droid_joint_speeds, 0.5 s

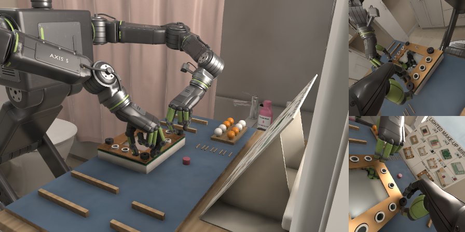R joints 103 39 -119 111 57 -42 60, 493 -99 73, 0 0 -100, 87 50 -1, 29, tips 15 25 125, 24 68 125, 7 69 126, -10 40 63, -21 39 56. L joints 88 31 -100 75 128 -68 -79, 493 93 72, 0 0 -100, 36 93 0, 29, tips 15 -25 124, 24 -69 125, 6 -68 125, -10 -39 63, -22 -40 57. Torso joints 360. Base. Camera 894 -661 423, -46 82 -34, 87 50 3

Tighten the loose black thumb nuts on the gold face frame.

[-0.10, 0.05, 0.10, -0.37, 1.43, 0.27, -2.26, 0.70, 0.000, 0.000, 0.000, 0.000, 0.000, 0.000, 0.000, -0.002, 0.000, 0.000, 0.000, 0.004, -0.001, -0.001, 0.003, 0.28, 0.25, -0.41, 0.62, -0.45, 0.94, 1.42, 0.70, 0.000, 0.000, 0.000, 0.000, 0.000, 0.000, 0.000, 0.000, 0.000, 0.000, -0.001, 0.004, 0.001, 0.001, 0.004, 0.000, 0.000, 0.000, 0.000]
